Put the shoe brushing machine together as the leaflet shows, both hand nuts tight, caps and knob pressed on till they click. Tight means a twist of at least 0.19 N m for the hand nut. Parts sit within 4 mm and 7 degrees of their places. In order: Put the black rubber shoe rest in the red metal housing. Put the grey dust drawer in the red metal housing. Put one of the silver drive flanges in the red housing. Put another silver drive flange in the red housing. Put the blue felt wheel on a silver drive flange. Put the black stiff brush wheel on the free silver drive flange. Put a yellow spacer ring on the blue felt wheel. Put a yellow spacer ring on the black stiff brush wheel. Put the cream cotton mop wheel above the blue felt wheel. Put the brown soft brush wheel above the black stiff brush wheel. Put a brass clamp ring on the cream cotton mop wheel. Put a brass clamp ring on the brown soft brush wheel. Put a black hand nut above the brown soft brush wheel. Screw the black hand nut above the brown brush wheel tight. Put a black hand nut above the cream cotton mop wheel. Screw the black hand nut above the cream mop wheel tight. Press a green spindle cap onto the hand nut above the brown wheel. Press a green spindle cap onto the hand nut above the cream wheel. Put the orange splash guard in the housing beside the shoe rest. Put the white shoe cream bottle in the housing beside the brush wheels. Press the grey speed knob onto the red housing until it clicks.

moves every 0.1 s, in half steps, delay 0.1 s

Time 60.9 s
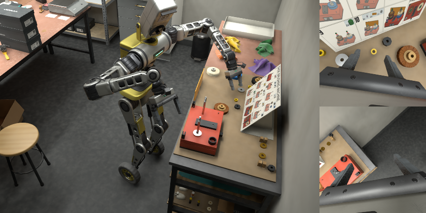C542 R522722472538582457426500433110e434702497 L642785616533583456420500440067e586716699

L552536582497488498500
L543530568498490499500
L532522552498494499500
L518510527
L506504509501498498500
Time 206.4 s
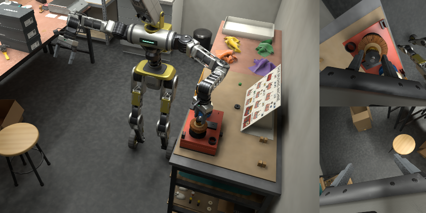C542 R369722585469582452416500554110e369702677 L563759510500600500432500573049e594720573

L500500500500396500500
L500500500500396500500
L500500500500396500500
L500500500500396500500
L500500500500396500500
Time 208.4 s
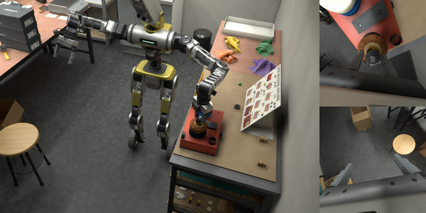C542 R369722585469582452416500554110e369702677 L563759510500600500551500414036e593722573

hold
L500500500500504500500
L500500500500522500500
L500500500500544500500
L500500500500572500500
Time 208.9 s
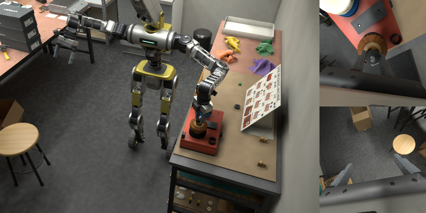C542 R369722585469582452416500554110e369702677 L563759510500600500540500408036e593722573

L500500500500594500500
L500500500500602500500e503492502
L500500500500602500500
L500500500500604500500
L500500500500604500500
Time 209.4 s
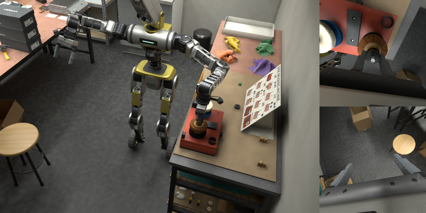C542 R369722585469582452416500554110e369703677 L563759510500600500463500407036e594721573

L500500500500604500500
L500500500500604500500
L500500500499604502500
L500500500499604502500
L500500500500604500500
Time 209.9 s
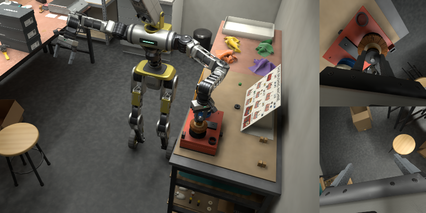C542 R369722585469582452416500554110e369703677 L563759510500600500401500489036e594720573

L500500500500604500500
L500500500499604502500
L500500500500604500500
L500500500500604500500
L500500500500604500500
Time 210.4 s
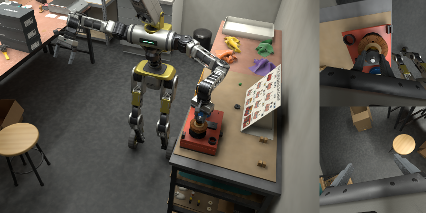C542 R369722585469582452416500554110e369703677 L564759510500600500429500570036e594720573

L500500500500604500500
L500500500500604500500
L500500500500604500500
L500500500500604500500
L500500500500604500500
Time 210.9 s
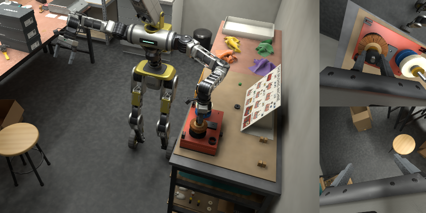C542 R369722585469582452416500554110e369703677 L564759510500600500518500598036e594720573

L500500500500604500500
L500500500500604500500
L500500500500604500500e503490502
L500500500500604500500
L500500500500600500500
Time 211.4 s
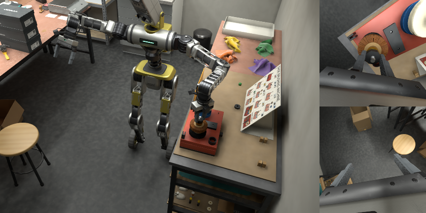C542 R369722585469582452416500554110e369703677 L563759510500600500595500530036e595718574

L500500500500582500500
L500500500500560500500
L500500500500532500500
L500500500500510500500
L500500500500502500500
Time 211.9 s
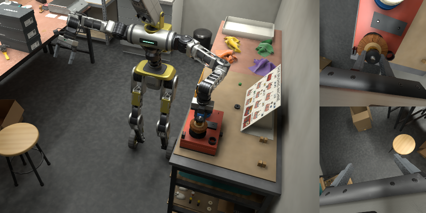C542 R369722585469582452416500554110e369703677 L563760510500600500597500474036e595718574

hold
L500500500500500500514
L500500500500500500513
hold
hold
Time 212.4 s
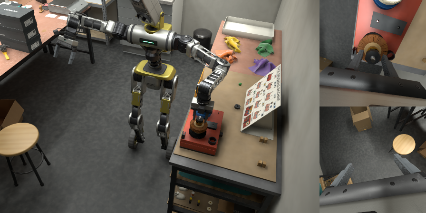C542 R369722585469582452416500554110e369703677 L563759510500600500597500474049e595718574

L500500500500496500500
L500500500500478500500
L500500500500456500500
L500500500500428500500
L500500500500406500500
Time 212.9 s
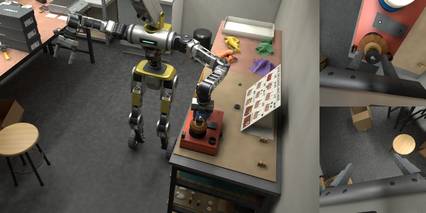C542 R369722585469582452416500554110e369703677 L563759510500600500600500491049e595718574

L499500502500398500500
L499500502500396500500
L500500500500396500500
L500500500500396500500
L500500500500396500500
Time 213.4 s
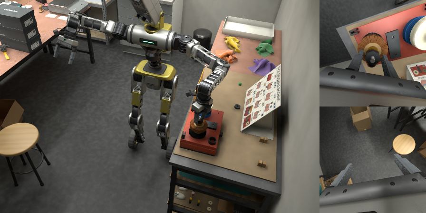C542 R369722585469582452416500554110e369703677 L563759510500600500559500581049e594719573

L500500500500398500500
L500500500500398500500
L500500500500396500500
L500500500500396500500
L500500500500396500500
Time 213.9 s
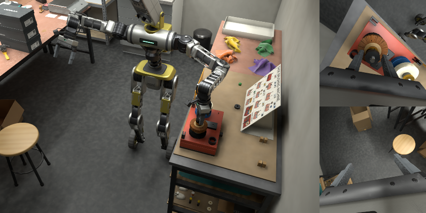C542 R369722585469582452416500554110e369703677 L563759510500600500475500597049e594720573

L500500500500396500500
L500500500500396500500e502496501
L500500500500396500500
L500500500500396500500
L500500500500396500500
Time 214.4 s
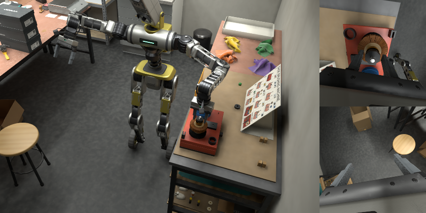C542 R369722585469582452416500554110e369703677 L563759510500600500403500523049e594720573

L500500500500396500500
L500500500500398500500
L498500499500398500500
L500500500500396500500
L500500500500396500500
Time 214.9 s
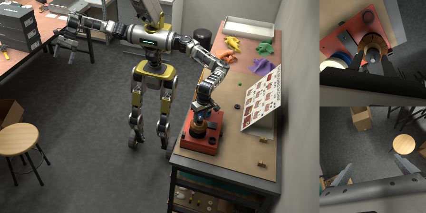C542 R369722585469582452416500554110e369703677 L563759510499600500426500432049e594721573

L500500500500396500500
L500500500500396500500
L500500500500396500500
L500500500502400501500
L500500500502418501500
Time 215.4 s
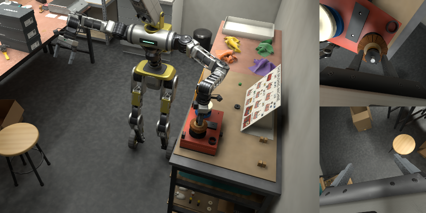C542 R369722585469582452416500554110e369703677 L563759510500600499515500401049e594722573

L500502500501442498500
L500500500500468500500
hold
hold
L500500500500502500460
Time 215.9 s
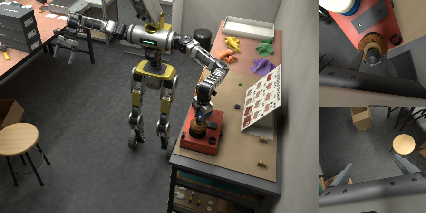C542 R369722585469582452416500554110e369703677 L563759510499600500550500414049e594722573

L500500500500500500460
L500500500500500500460
L500500500500500500490
L500500500500504500490
L500500500500522500490
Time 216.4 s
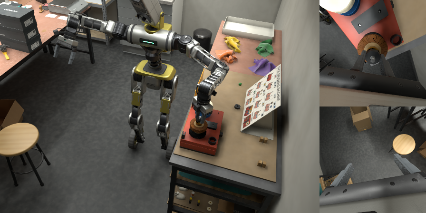C542 R369722585469582452416500554110e369703677 L563759510499600500550500413036e594722573

L500500500500546500500
L500500500500572500500
L500500500500592500500
L500500500498602499500
L500500500498604499500e505490503
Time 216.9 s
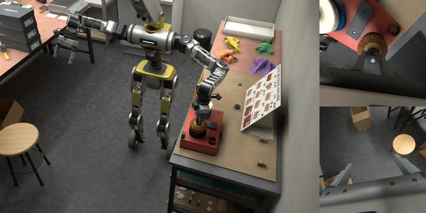C542 R369722585469582452416500554110e369703677 L563760510499600500491500400036e594722573

L500500500500604500500
L500500500498604499500
L500500500498604499500
L500500500500604500500
L500500500500604500500
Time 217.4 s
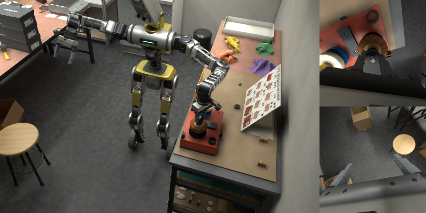C542 R369722585469582452416500554110e369703677 L563760510500600500412500452036e594720573

L500500500500604500500
L500500500499604502500
L500500500499604502500
L500500500500604500500
L500500500500604500500
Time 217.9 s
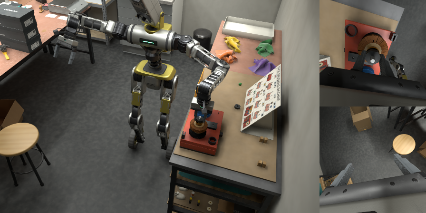C542 R369722585469582452416500554110e369703677 L564760510500600500412500547036e594720573

L500500500499604502500
L500500500499604502500
L500500500500604500500
L500500500500604500500
L500500500500604500500
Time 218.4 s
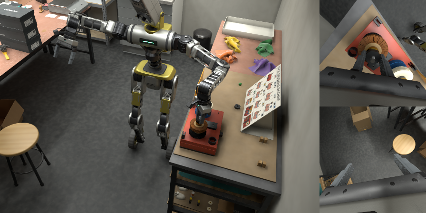C542 R369722585469582452416500554110e369703677 L564760510500600500490500599036e594720573

L500500500500604500500
L500500500500604500500
L499500502500604500500
L499500502500604500500
L499500502500604500500
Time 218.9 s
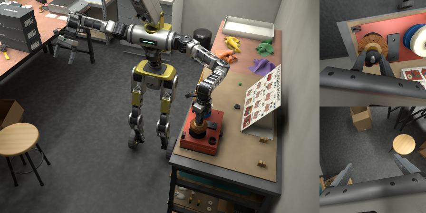C542 R369722585469582452416500554110e369703677 L564760510500600500577500564036e595719574

L500500500500604500500
L500500500500600500500
L500500500500582500500
L499500502500560500500
L499500502500532500500e503490502
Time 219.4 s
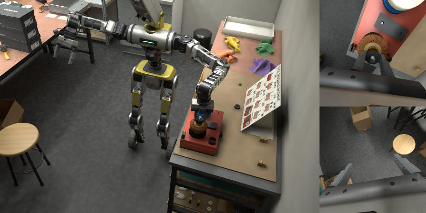C542 R369722585469582452416500554110e369703677 L563760510500600500599500483036e595719574

hold
hold
hold
L500500500500500500514
L500500500500500500513
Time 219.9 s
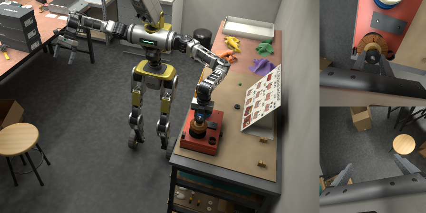C542 R369722585469582452416500554110e369702677 L563760510500600500597500474045e595718574

hold
hold
L500500500500496500500
L500500500500478500500
L500500500500456500500
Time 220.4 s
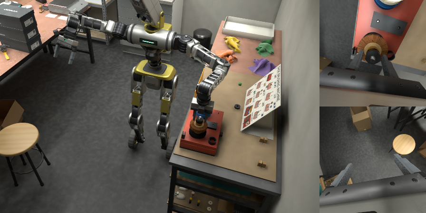C542 R369722585469582452416500554110e369702677 L563760510500600500597500477049e595718574

L500500500500428500500
L500500500500406500500
L499500502502398501500
L500500500502396501500
L500500500500396500500
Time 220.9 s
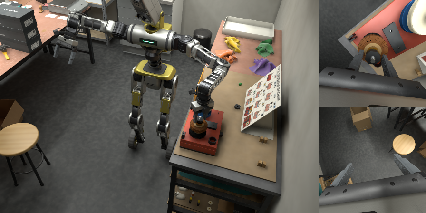C542 R369722585469582452416500554110e369702677 L563760510500600500585500552049e595718574

L500500500500396500500
L500500500500396500500
L500500500500396500500
L500500500500398500500
L500500500500398500500
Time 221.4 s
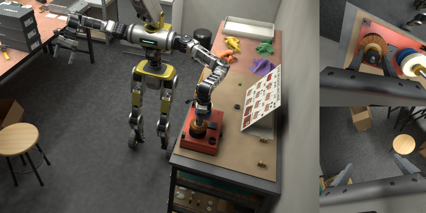C542 R369722585469582452416500554110e369702677 L563760510500600500494500600049e594719573

L500500500500396500500
L500500500500396500500
L500500500500396500500
L500500500500396500500
L500500500500396500500
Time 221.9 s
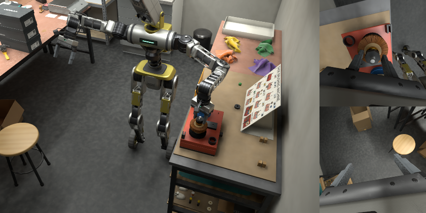C542 R369722585469582452416500554110e369702677 L563760510500600500414500551049e594720573

L500500500500396500500
L500500500500396500500
L500500500500396500500
L498500499500398500500e500498500
L498500499500398500500
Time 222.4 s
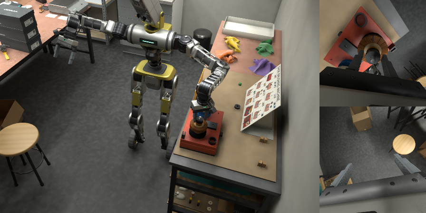C542 R369722585469582452416500554110e369703677 L563760510500600500410500457049e594721573

L500500500500396500500
L502502501502400501500
L500500500500418500500
L500500500500440500500
L500500500500468500500
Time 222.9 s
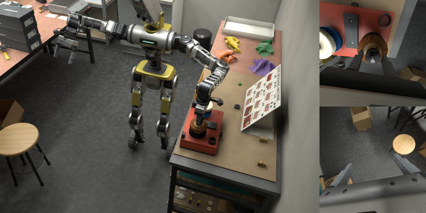C542 R369722585469582452416500554110e369703677 L563760510500600500470500405049e594721573

L500500500
hold
L500500500500500500460
L500500500500500500460
L500500500500500500464
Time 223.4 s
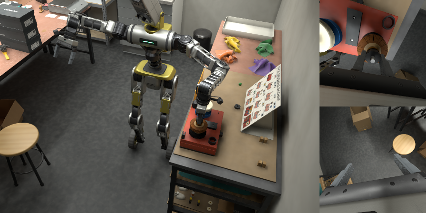C542 R369722585469582452416500554110e369703677 L563760510500600500474500403036e594722573

hold
L500500500500504500500
L500500500500522500500
L500500500500544500500
L500500500500572500500
L500500500500592500500
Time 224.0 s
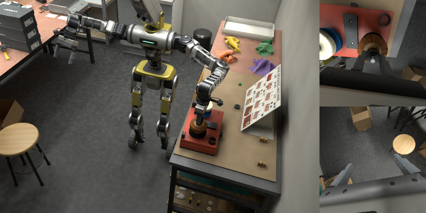C542 R369722585469582452416500554110e369703677 L563760510500600500445500417036e594721573

L500500500500600500500
L500500500500602500500
L500500500500602500500
L500500500500602500500
L500500500500602500500
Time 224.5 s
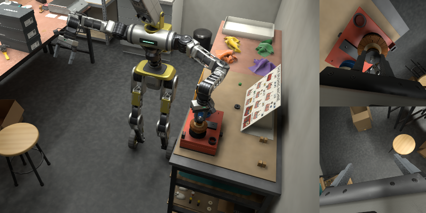C542 R369722585469582452416500554110e369703677 L563760510500600500400500497036e594721573

L500500500500602500500
L500500500500602500500
L500500500500602500500
L498500499500602500500
L498500499500602500500
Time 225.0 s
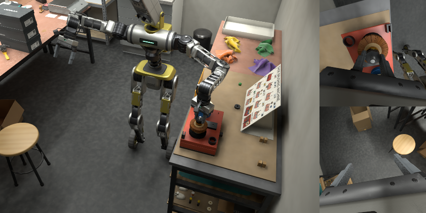C542 R369722585469582452416500554110e369703677 L564760510500600500433500574036e594720573

L498500499500602500500
L500500500500602500500e503490502
L500500500499602502500
L500500500500602500500
L498500499500602500500
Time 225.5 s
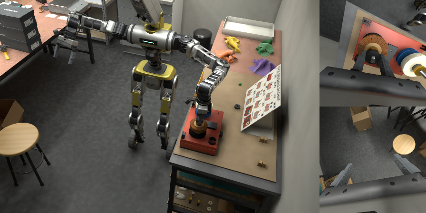C542 R369722585469582452416500554110e369702677 L564760510500600500532500595036e594719573

L497500501499598502500
L499500502499582502500
L499500502500560500500
L499500502500534500500
hold
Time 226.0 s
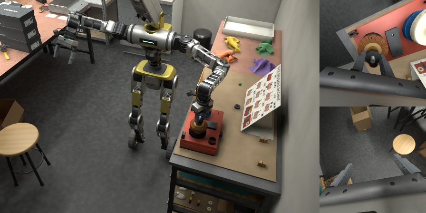C542 R369722585469582452416500554110e369702677 L563760510500600500581500559036e594719573

L500500500
hold
L500500500500506500516
hold
hold
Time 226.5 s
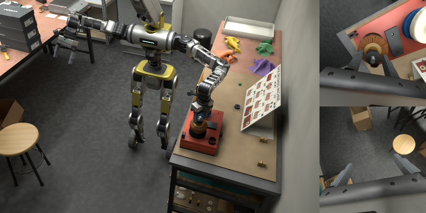C542 R369722585469582452416500554110e369702677 L563760510500600500583500556052e594719574

L500500500
L500496500
L500472500
L499448502500496500500
L496444509500476500500
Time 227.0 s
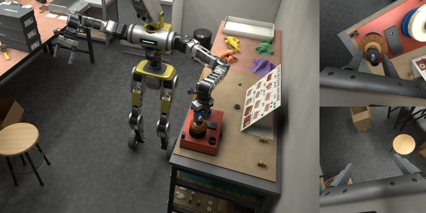C542 R369722585469582452416500554110e369702677 L563756510500600500583500556052e594718573

L490452518500454500500
L486468524500438500500
L483482527500428500500
L483488527500422500500
L482488529502422501500
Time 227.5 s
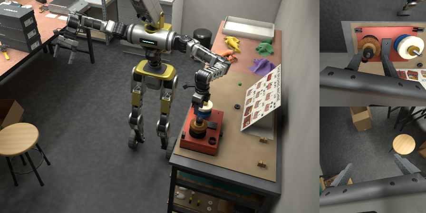C542 R369722585469582452416500554110e369702677 L560746516500600499537500593052e595715574

Re500500500 L482488529502422501500e510486510
L482488529500422500500e512484511
L482486529500422500500e509490508
L482488529502422501500
L483488527502422501500
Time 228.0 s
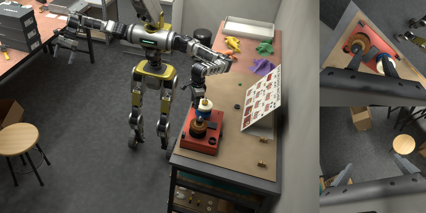C542 R369722585469582452416500554110e369702677 L555743524500600500465500594052e598713576

L485488526500426500500
L487490523500438500500e505488506
L490492518500454500500e505486506
L494496508500474500500e505492506
L498500503
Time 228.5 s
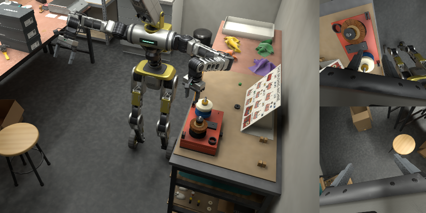C542 R369722585469582452416500554110e369703677 L552740530500600500424500565052e599711578

hold
hold
hold
B500500506
B500500516
B500500528
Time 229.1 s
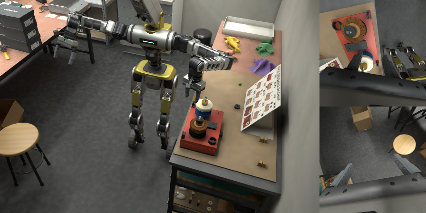C542 R370722583470582451415500553110e369702676 L553740530500600500423500564052e600711578

R501500498 L503500499 B500500539
R501500498 B500500549
R501500498 B500500557
R503500499 L502500501 B500500564
R503500499 B500500571
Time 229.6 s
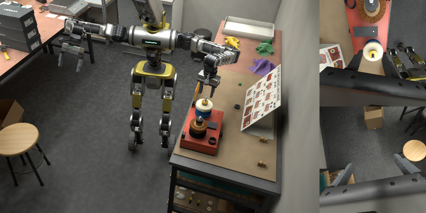C542 R386722562479582447407500537110e369702656 L576740542500600500413500550052e612711595

B500500575
B500500577
B500500577
B500500576
B500500573
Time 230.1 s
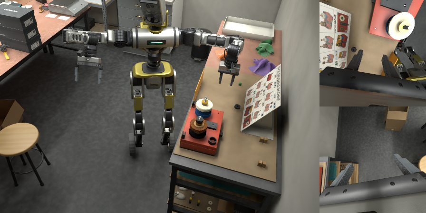C542 R419722533495582443400500509110e375702619 L606740569500600500403500523052e625711630

B500500569
B500500562
L500500500 B500500554
B500500546
B500500536
